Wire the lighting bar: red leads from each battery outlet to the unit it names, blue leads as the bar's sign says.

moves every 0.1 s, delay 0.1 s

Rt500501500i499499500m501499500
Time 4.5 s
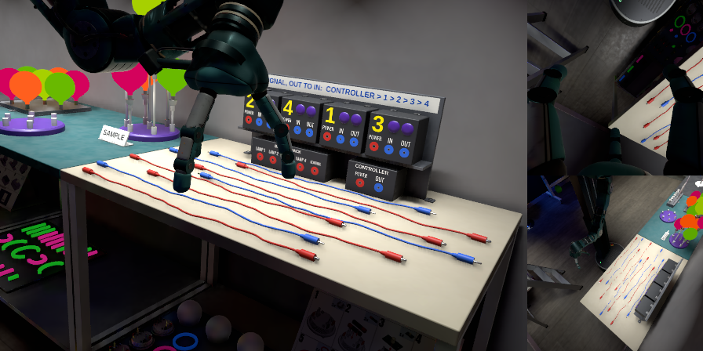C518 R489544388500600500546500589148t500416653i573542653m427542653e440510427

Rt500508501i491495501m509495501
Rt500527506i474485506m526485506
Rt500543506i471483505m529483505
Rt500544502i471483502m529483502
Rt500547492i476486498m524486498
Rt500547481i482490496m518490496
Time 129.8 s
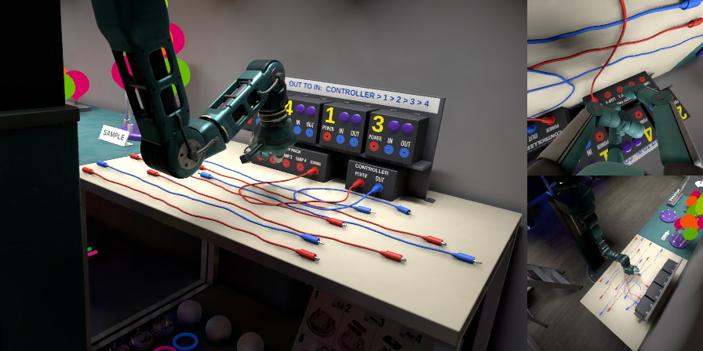C518 R507574521502568573462433563032t500530607i519511652m482511652e463554444

R466500523496482500500
R467499523496482500500
R467499523495482501500
R467499523495482501500
R467500523495482501500
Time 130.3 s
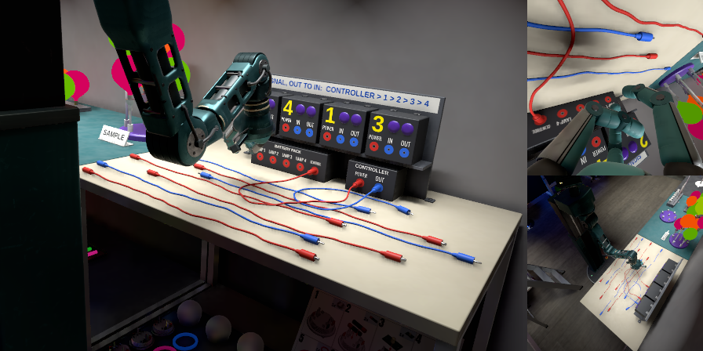C518 R489574533478574564443437553032t500530607i519511652m482511652e463551454

R467501523494482502500
R468503522493483502500
R470506521492484503500
R471513518490488503500
R473520515489495504500
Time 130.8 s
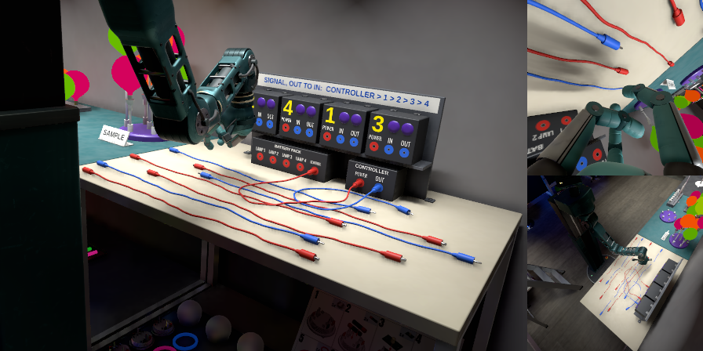C518 R472578544458580543432441543032t500530607i519511652m482511652e462543469

R477522511491499504500
R484519506493501503500
R490513503
R496506501
R499502500500500500500
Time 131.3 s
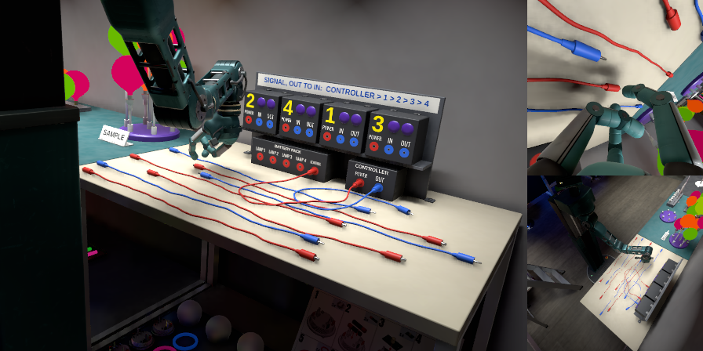C518 R464586548454582535434443549032t500530607i519511652m482511652e460540474

hold
hold
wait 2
R501507500
R501515499499501500500
R501517499
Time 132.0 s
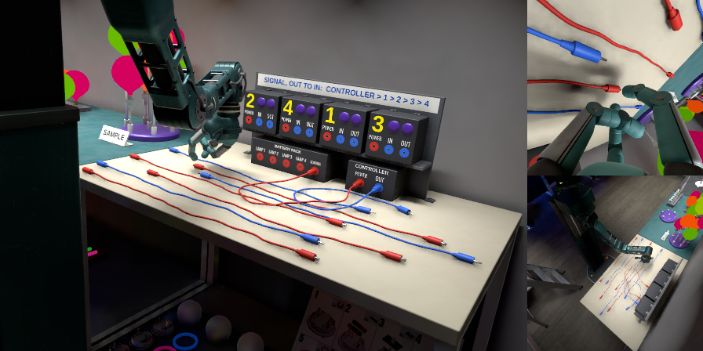C518 R464588548454582534434443549032t500530607i519511652m482511652e461540474

R500513500500501500500
R500507500
hold
hold
Ri491495500m509495500
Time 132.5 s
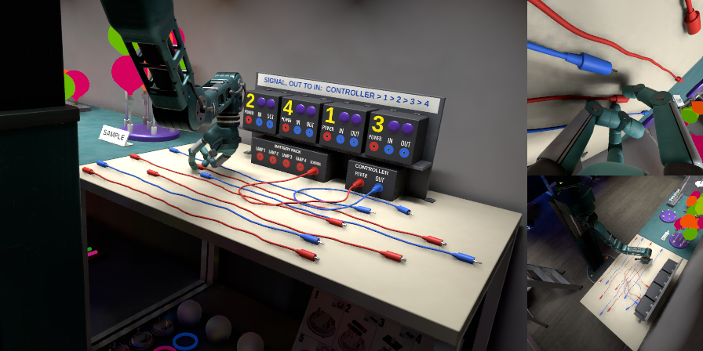C518 R464593548455582535435443550032t500530607i519511652m482511652e460540473

Ri477487487m523487487
Ri477487486m523486486
Ri477487483m523487483
Ri477487483m523487483
hold
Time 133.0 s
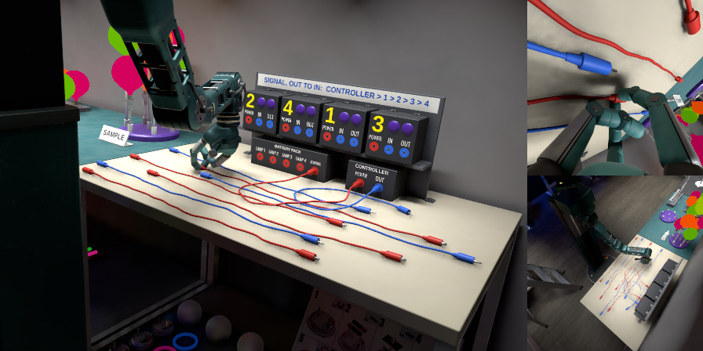C518 R464593548455582535435443550021t500530607i511507650m489507651e460540473

hold
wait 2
R502485500501500500500
R505471499502501500500
R509471499505505499500
R512481498507510498500
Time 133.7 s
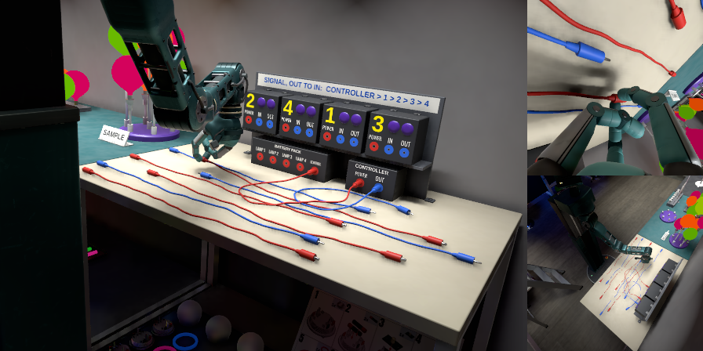C518 R466584547457581539436442550021t500530607i511507650m489507650e461541472

R513490497507514498500
R512494497506517500500
R512496498505518501500
R513497499505518501500
R513499498504518501500
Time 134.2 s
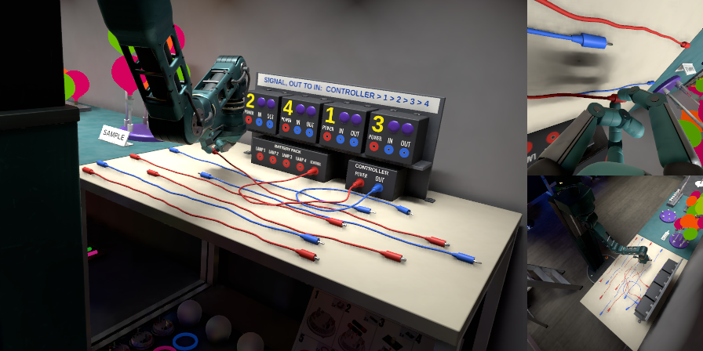C518 R474580547472576558452436560021t500530607i511507650m489507650e460546465

R513499498504518501500
R513499498504518502500
R513499499503518502500
R512499499503518502500
R512499499503518503500
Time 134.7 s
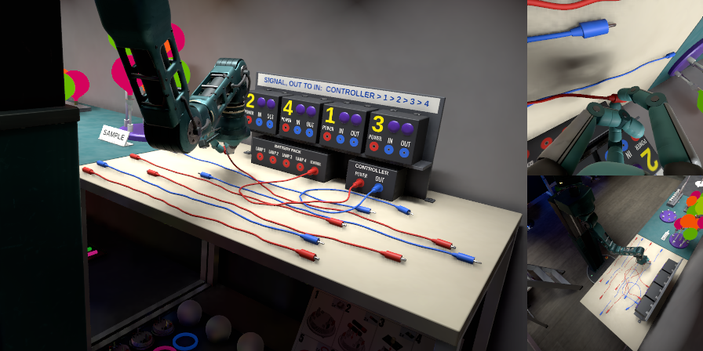C518 R481580546492572569476431568021t500530607i511507650m489507650e460549460

R512499499502518503500
R512499499502518503500
R511499500502518503500
R512499500502518504500
R512498500501518504500
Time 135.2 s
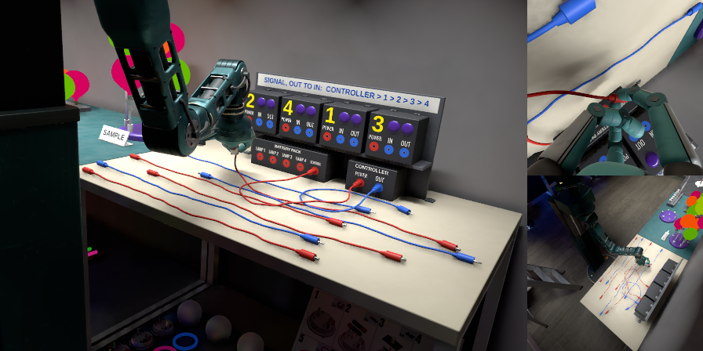C518 R488579546512569572504428569021t500530607i511507650m489507650e459549459

R512499500501518504500
R511500502501518504500
R510501502501518504500
R509501503500517504500
R510502504499517504500
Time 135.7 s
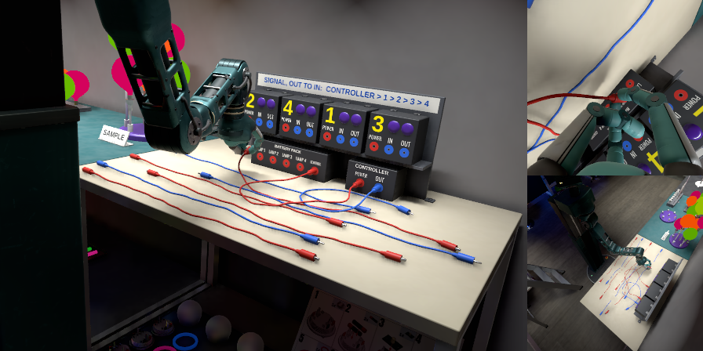C518 R494579546530569566531428562021t500530607i511507650m489507650e460548461

R513504507497516504500
R515507510495513504500
R517511514491507504500
R517515515489502504500
R514514514490500503500
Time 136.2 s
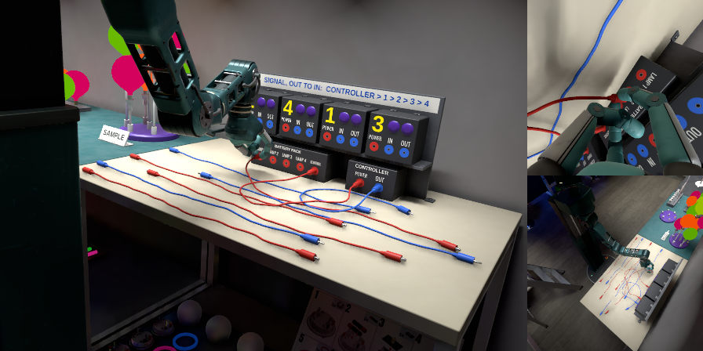C518 R503584551536579550548438563021t500530607i511507650m489507650e466539473

R509511510493500503500
R504506506
hold
hold
hold
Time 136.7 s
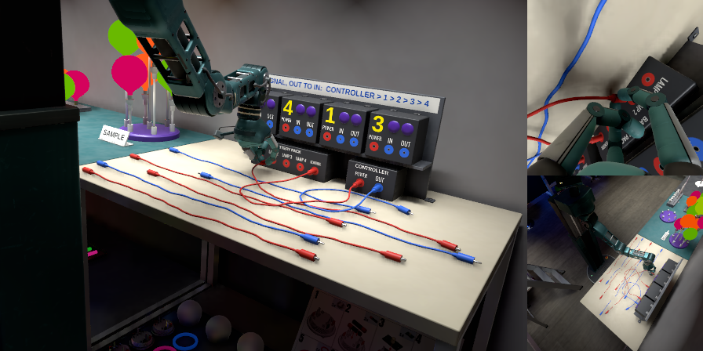C518 R505588554533583546549444566021t500530607i511507650m489507650e469533479

hold
hold
R503500502499500500500
R505499505498500501500
R505499506
R503499505
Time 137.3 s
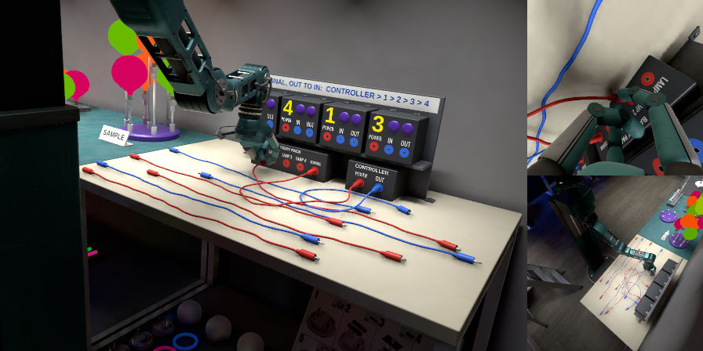C518 R506587555533584544550445567021t500530607i511507650m489507650e471530481

R502500503
R502499503
R502500503
R502500503
hold
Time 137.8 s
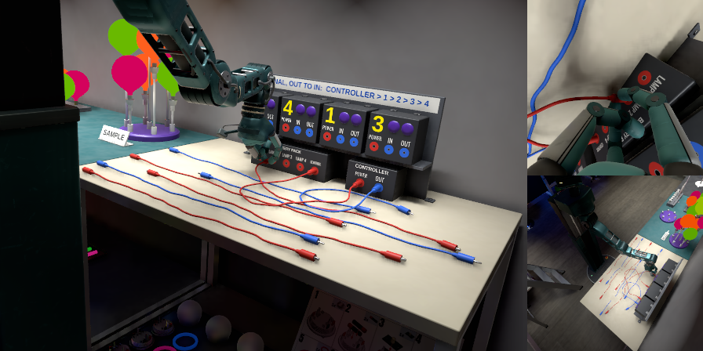C518 R507588557532584544550445567021t500530607i511507650m489507650e471528483

R502499502
hold
hold
R503500504
R504500505
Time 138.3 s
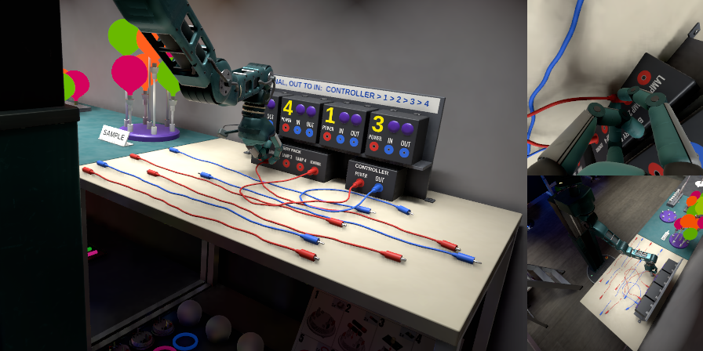C518 R507588557532584544550446568021t500530607i511507650m489506650e472527484

R505500507
R505501507
R505500507
R505499507
R505499507
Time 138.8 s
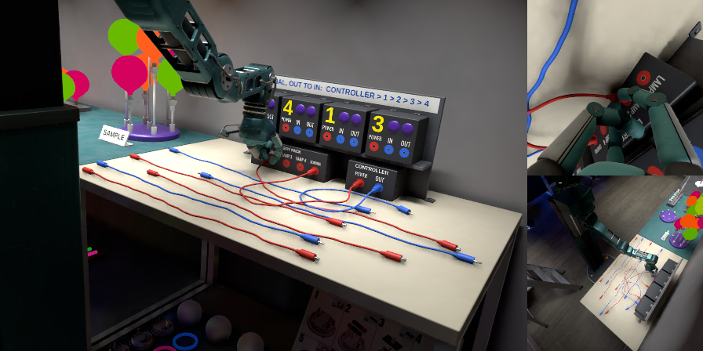C518 R508588558532584543550446568021t500530607i511507650m489506650e473525485

hold
hold
hold
R503498504
R502498503
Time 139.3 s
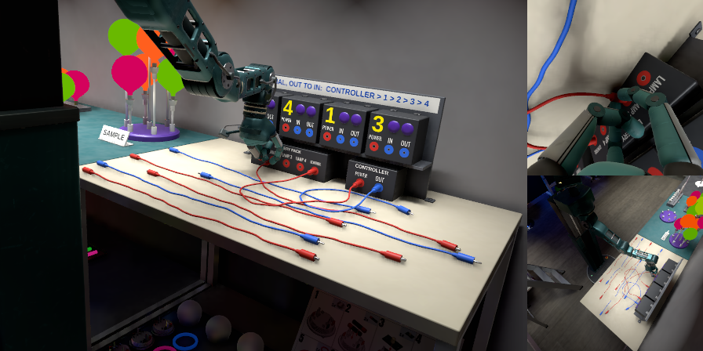C518 R508588558532584543550446568021t500530607i511507650m489506650e473525485

hold
hold
Ri495497495m505497495
Ri513507499m487507499
Ri512507498m488507498
Ri513507499m487507499
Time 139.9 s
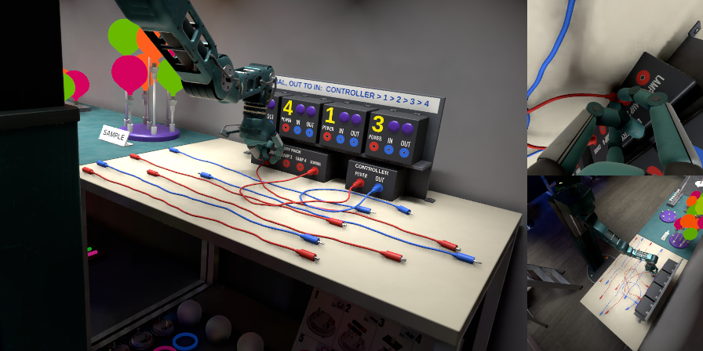C518 R509587559533584544550445567027t500530607i515509648m485509648e473525485

Ri503501502m497502502
R499500499i497498504m503498504
Ri494497504m506497504
hold
hold
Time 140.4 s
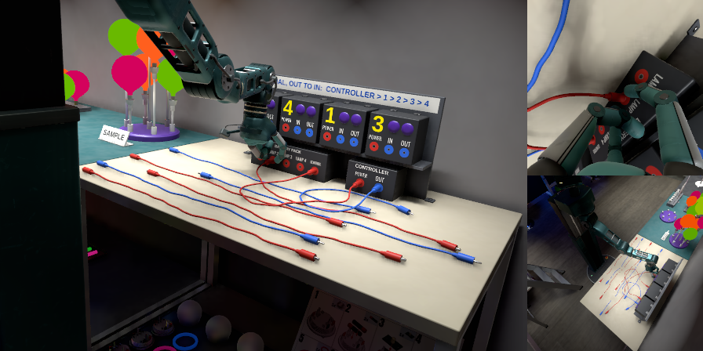C518 R509588559533584544550445567033t500530607i519511652m481511652e472526485

hold
hold
R496502494501500499500
R492503488
R491503487501500499500
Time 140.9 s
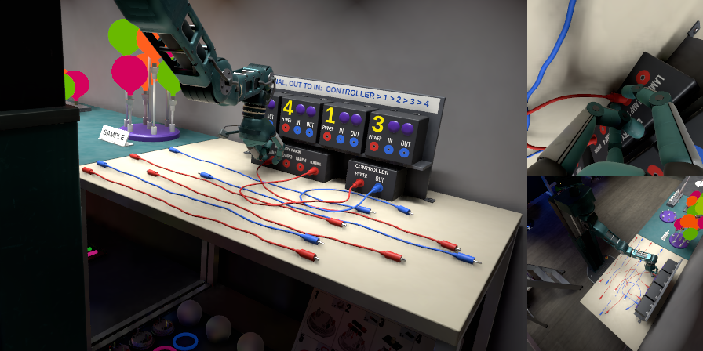C518 R507588556533583545549444567030t500530607i518510652m483510652e471530482

R494502491502500499500
R497502496
hold
hold
R500500500
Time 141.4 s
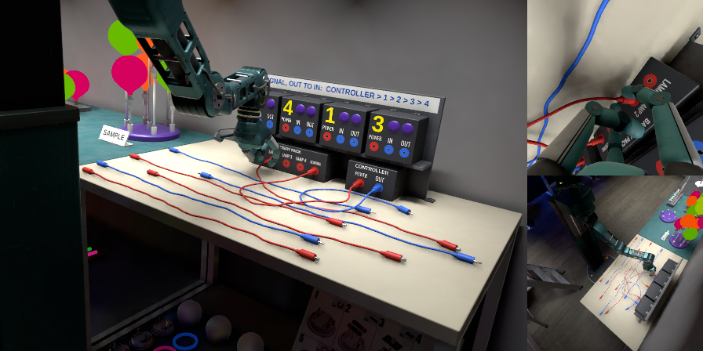C518 R505589554534582546549443566030t500530607i518510652m483510652e469534478

Ri491495500m509495500
Ri477487486m523487486
Ri477486485m523487485
Ri480489485m520489485
Ri478487482m522487482
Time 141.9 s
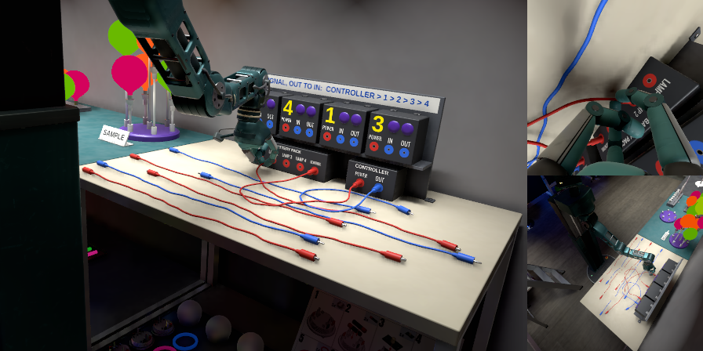C518 R505589554534582546549443566016t500530607i508505649m491505649e469534478

hold
hold
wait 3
R501499501
R502498503
R503497505
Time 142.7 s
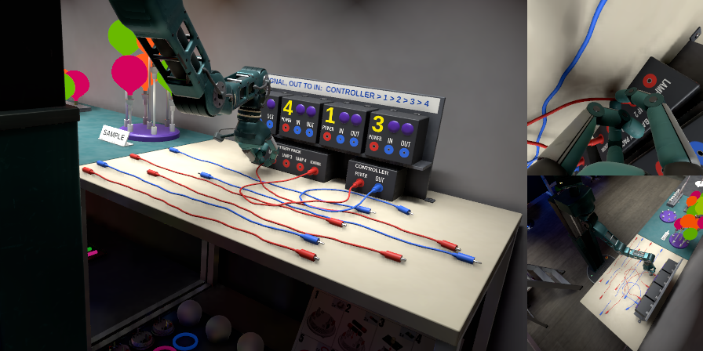C518 R505589555534582546549443566016t500530607i508505649m492505649e469533479

R504497506
R505497508
R507497509
R508497511
R507498510
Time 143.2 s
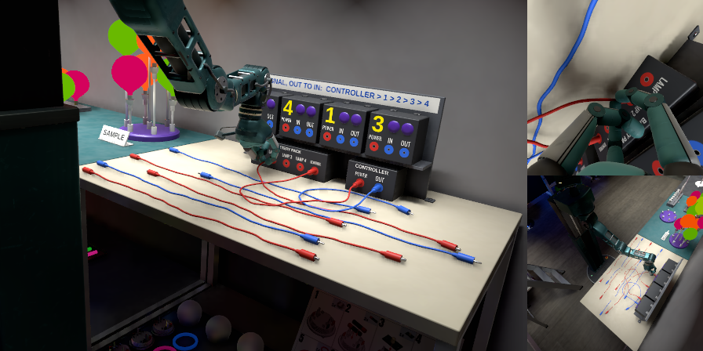C518 R506588556533583545549444567016t500530607i508505648m492505648e470531481

hold
hold
hold
R506498509
R503499504
R499501499
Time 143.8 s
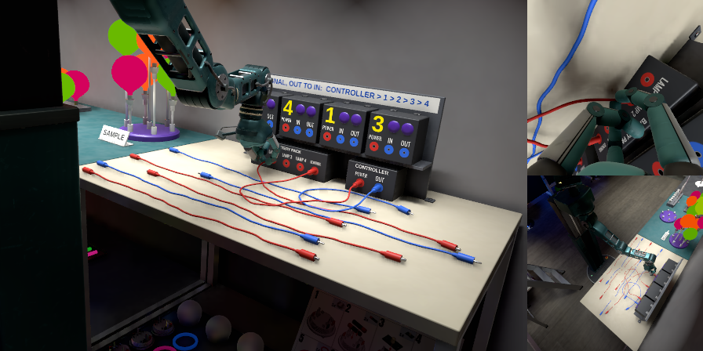C518 R506588556533583545549444567016t500530607i508505648m492505648e470531481

R499501499
hold
hold
Ri495497495m505497495
Ri512507498m488507498
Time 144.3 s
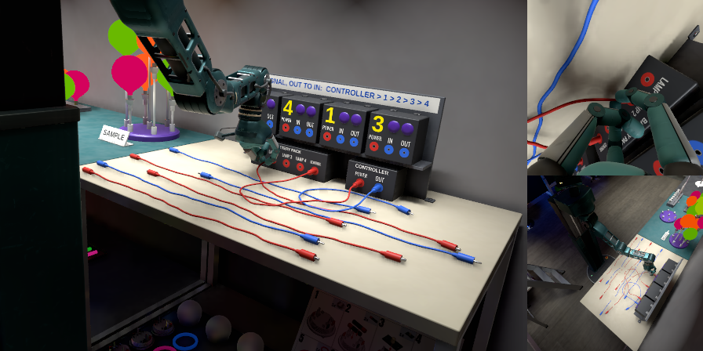C518 R506588555534582546549443566016t500530607i508505648m492505648e469532480

hold
Ri512507498m488507498
Ri508505502m492505502
Ri502501505m498501505
Ri498499505m502499505
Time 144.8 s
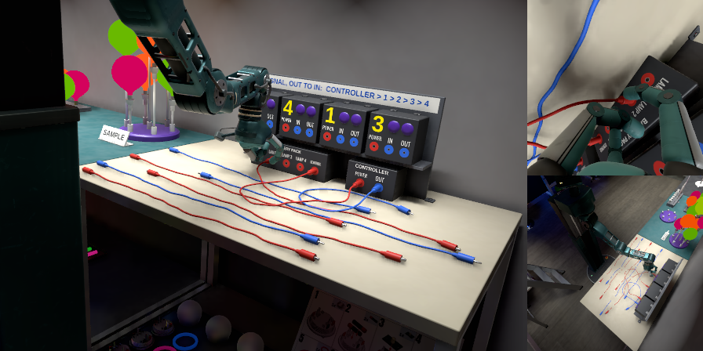C518 R506588555534582546549443566037t500530607i522513647m478513647e469532480

Ri497498504m503498504
hold
hold
hold
R496487493504500498500
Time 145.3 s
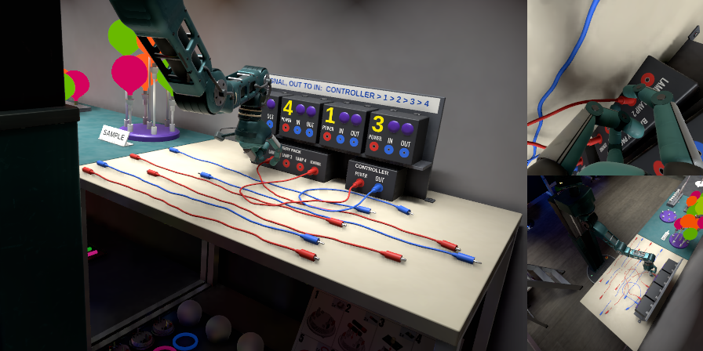C518 R506588555534582546549443566033t500530607i519511652m481511652e469532480

R490474487509500496500
R484471483514500495500
R480475483516499495500
R477484485512493495500
R477491488508487494500
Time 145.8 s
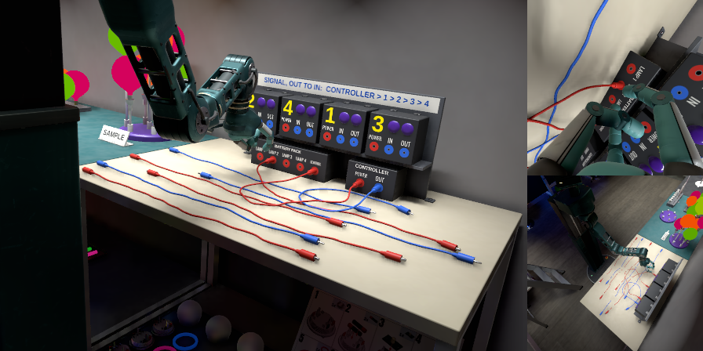C518 R497576548538567563541426554033t500530607i519511652m481511652e461547463

R478497491505483494500
R478500492503482494500
R478501494501482495500
R478502495501483495500
R477501498500483495500
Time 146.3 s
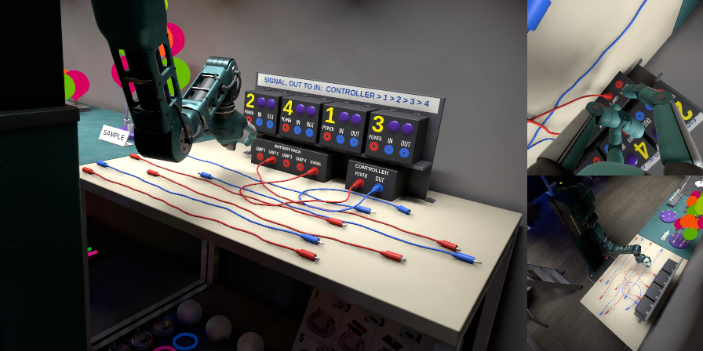C518 R485575545522561576515420559033t500530607i519511652m481511652e456552454

R475501500499482495500
R473501501499482495500
R471501503499482496500
R468499505499482496500
R466499507499482497500
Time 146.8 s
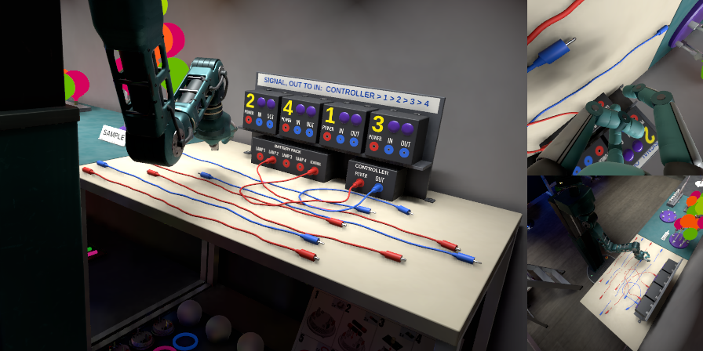C518 R470575546501561579488421561033t500530607i519511652m481511652e453553453

R464499509498482497500
R464499510497482497500
R466499509497482497500
R469499509496482497500
R470499509495482497500
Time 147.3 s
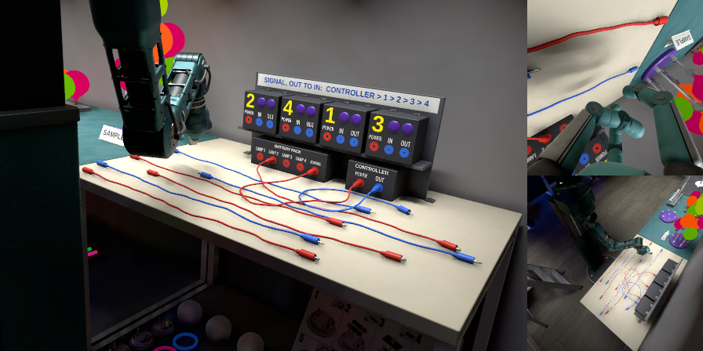C518 R451575551479566573464426557033t500530607i519511652m481511652e450550459

R471499510495482497500
R471499510495483498500
R471498510494483498500
R471499510493483498500
R472502509493483498500
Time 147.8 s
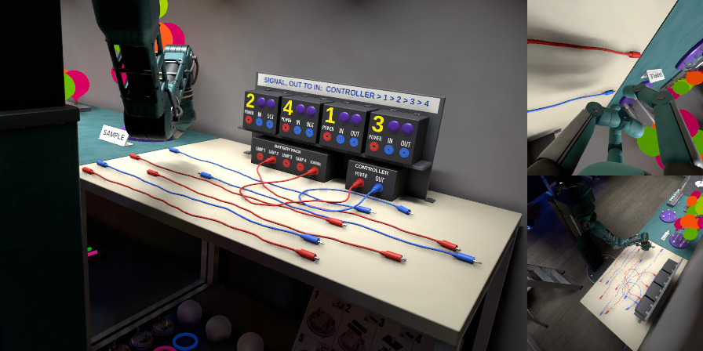C518 R435575557461574555444434549033t500530607i519511652m481511652e446543472

R474505509492485499500
R475509508490487499500
R474515506490492499500
R474521505492498499500
R479521503496500500500
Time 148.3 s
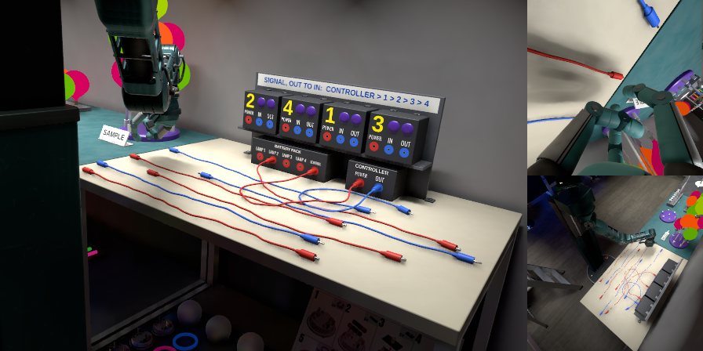C518 R420582560454582534434442548033t500530607i519511652m481511652e441533483

R487516502
R494509501
hold
hold
hold
hold
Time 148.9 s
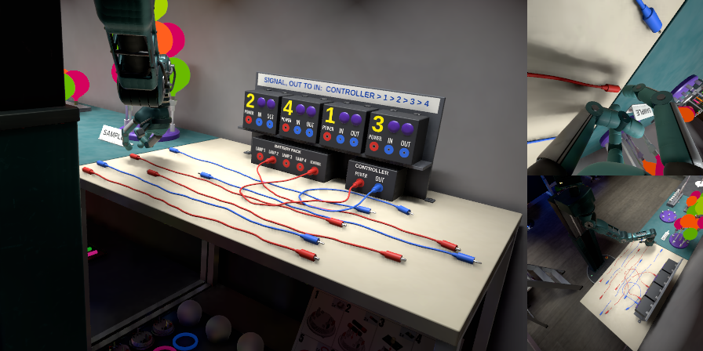C518 R417586561454582534434443548033t500530607i519511652m481511652e439532484

R500508499500501500500
R500515499
R500517500
R500513500500501500500
R501507500
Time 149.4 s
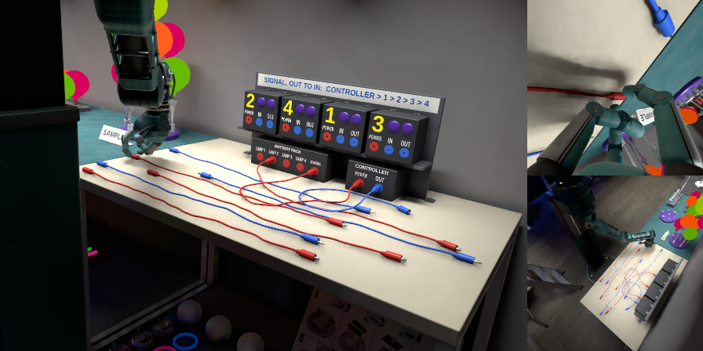C518 R417592561454582534435443549033t500530607i519511652m481511652e439532484

hold
R500500500
hold
Ri491495500m509495500
Ri477487488m523487488
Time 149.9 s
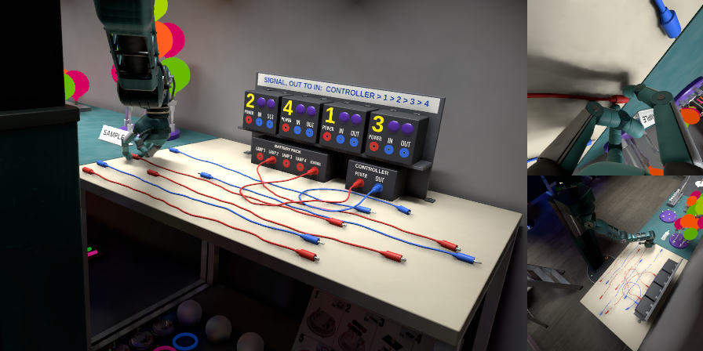C518 R417593561454582535435443549031t500530607i518510652m482510652e439532484

Ri476486486m523486486
Ri477487483m523487483
Ri477487483m523487483
hold
hold
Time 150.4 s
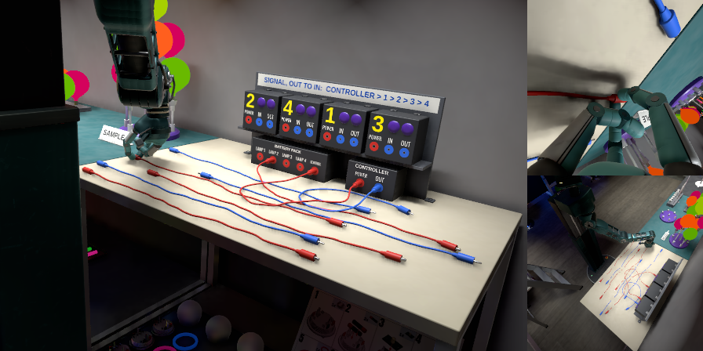C518 R417593561454582535435443549021t500530607i511507650m489507650e439532484

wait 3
R502485500
R506471500
R514469501500505500500
R521478501500511500500
R526486501501515500500
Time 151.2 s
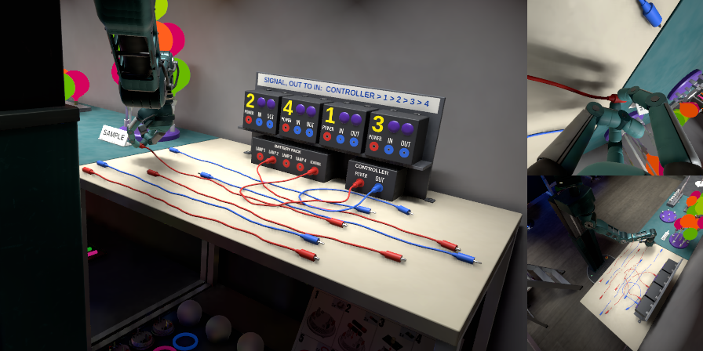C518 R422582561457582538439443554021t500530607i511507650m489507650e441533483

R528492501503517500500
R528496501504518501500
R527497500504518501500
R526498500504518501500
R525498499504518501500
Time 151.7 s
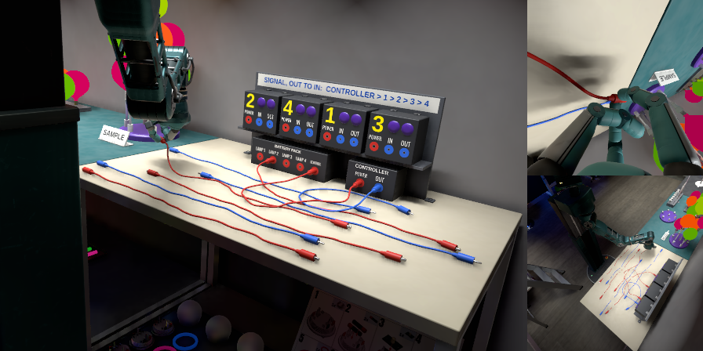C518 R437579561471579555459438567021t500530607i511507650m489507650e446539478

R525499498504518501500
R525498498504518501500
R526499498503518501500
R527499497503517501500
R528499496502517502500
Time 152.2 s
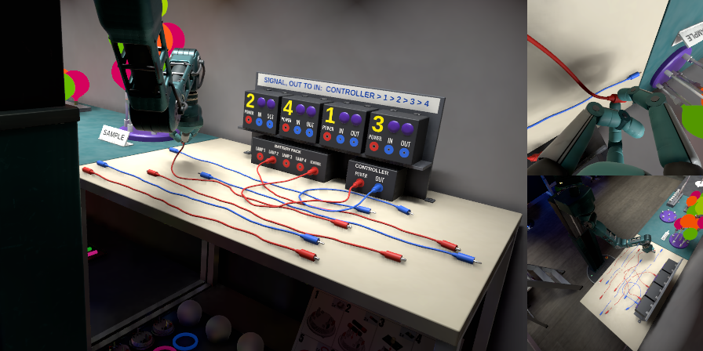C518 R451578560490574566484433573021t500530607i511507650m489507650e449543472

R528499496502518502500
R529500496502518502500
R529500495501518502500
R530499494501518502500
R530499494501518502500
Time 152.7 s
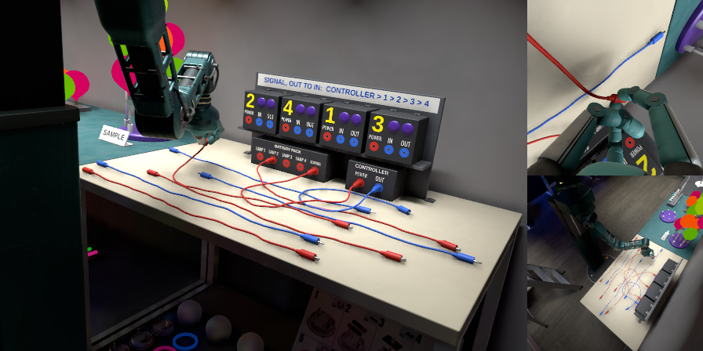C518 R467578557510572568511431572021t500530607i511507650m489507650e453545469

R529500494500518502500
R528500495500518502500
R527501496499518502500
R526502498499518502500
R524504502497517502500
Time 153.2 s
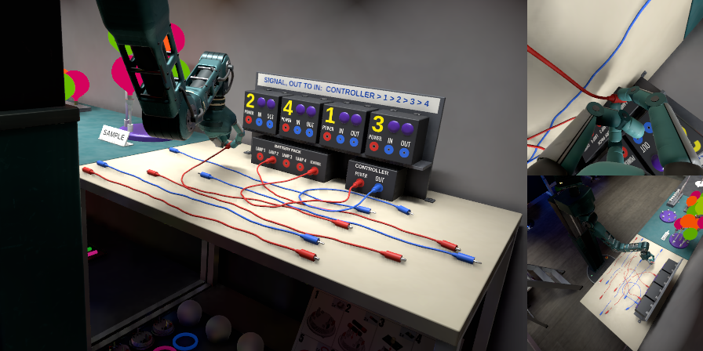C518 R483578554529573561536432564021t500530607i511507650m489507650e457544469

R523508506495515502500
R523514511492509503500
R522518515490503503500
R517517515492500502500
R510513511
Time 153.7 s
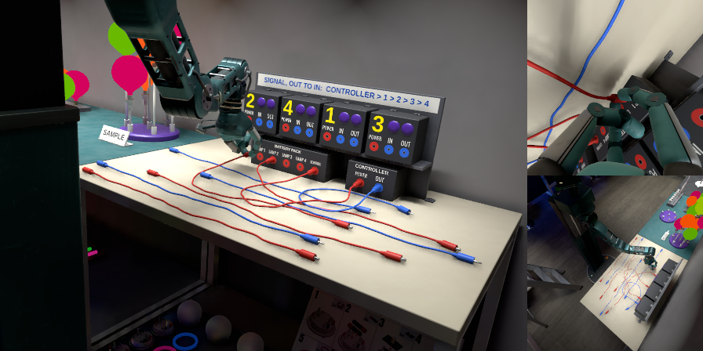C518 R495586560534582546548443566021t500530607i511507650m489507650e464532482

R504507505499500500500
R501502501
hold
hold
hold
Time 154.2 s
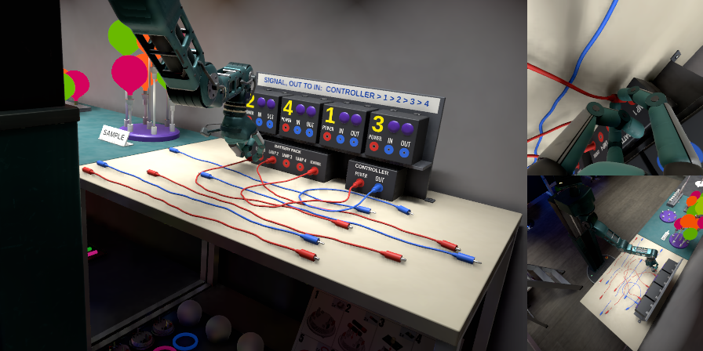C518 R496588561534582546549443567021t500530607i511507650m489507650e465530484

hold
hold
R502499503499500501500
R504498506
R505498506
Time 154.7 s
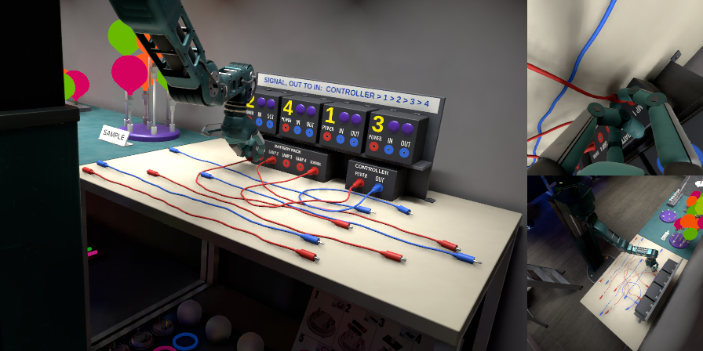C518 R497587562533583545549444567021t500530607i511507650m489507650e466528485

R503500504
R502500504
R502500504
R502499503
R503500503
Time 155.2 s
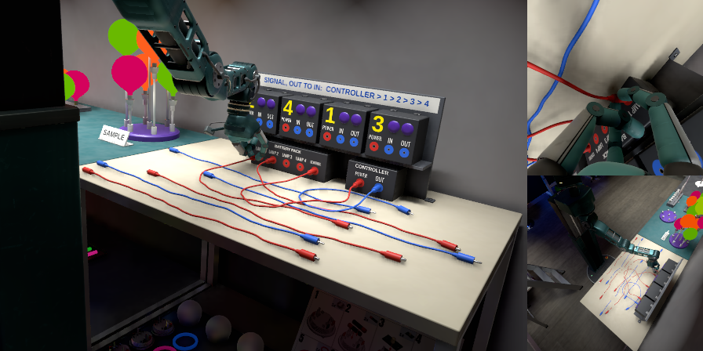C518 R498588564533583545549445567021t500530607i511507650m489507650e467525488

hold
hold
hold
hold
R503499504
R504500506
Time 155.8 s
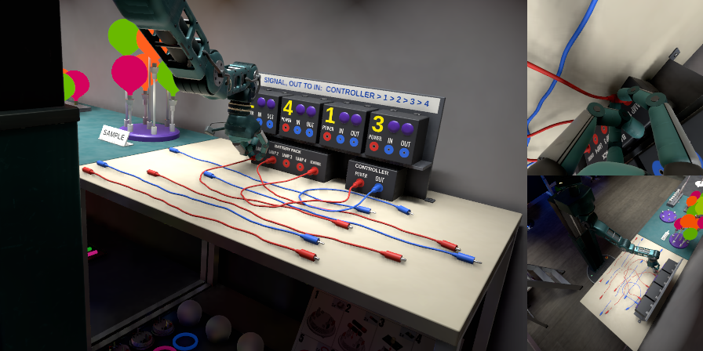C518 R498588564533583545549445567021t500530607i511507650m489507650e467524488

R506499508
R506499509
R506499509
hold
hold
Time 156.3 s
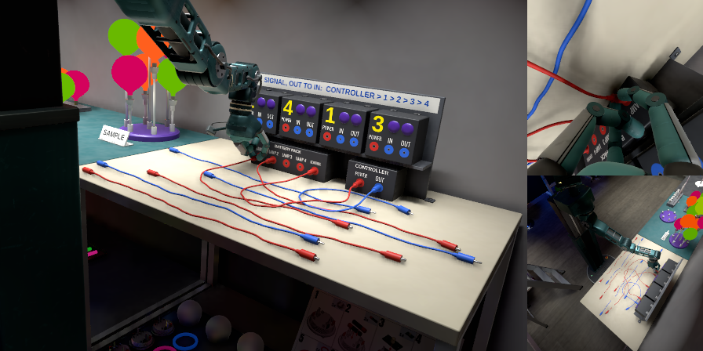C518 R499588565532584544549446568021t500530607i511506650m489507650e468520490

hold
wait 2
R504499506
R503499504
R502499504
hold
